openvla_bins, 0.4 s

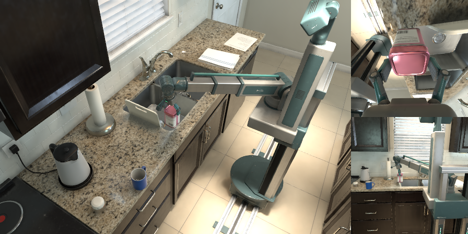R -20 -40 1604, 12 57 81, -80 -42 42, 81. Camera 1281, 1 -71 -70

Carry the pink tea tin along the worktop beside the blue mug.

70 183 88 129 124 123 189
